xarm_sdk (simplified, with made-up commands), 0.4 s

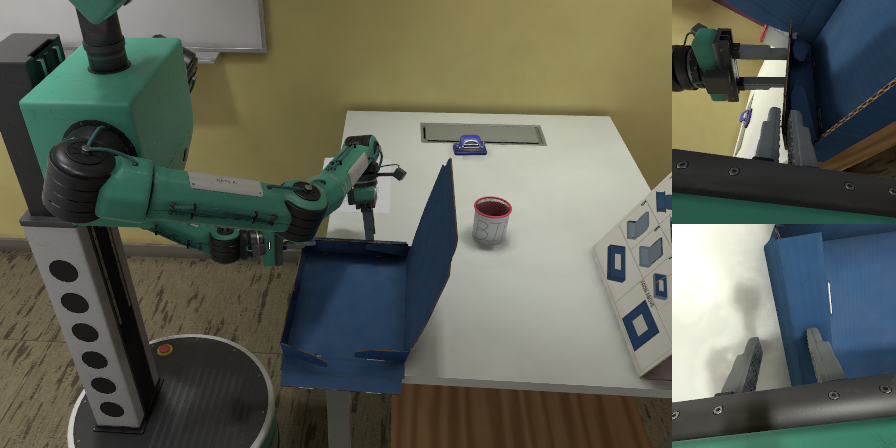R 548 167 59, 13 -38 -92, -2 -92 38, 46. L 402 126 63, 93 33 -12, -2 -29 -96, 8. Base. Camera 590 -1124 1030, -8 80 -59, 100 8 -2
right.set_servo_cartesian([548.2, 167.2, 58.5, 157.4, -7.7, 1.6])
right.set_gripper_position(357)
left.set_servo_cartesian([401.9, 126.3, 63.4, -97.2, -15.5, -68.4])
left.set_gripper_position(65)
base.move(0.0, 0.0, 0.0)

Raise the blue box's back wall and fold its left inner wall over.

right.set_servo_cartesian([548.0, 166.9, 57.9, 157.6, -7.7, 1.7])
right.set_gripper_position(355)
left.set_servo_cartesian([399.1, 125.2, 66.3, -96.5, -15.2, -68.7])
left.set_gripper_position(153)
base.move(0.0, -0.1, 0.0)
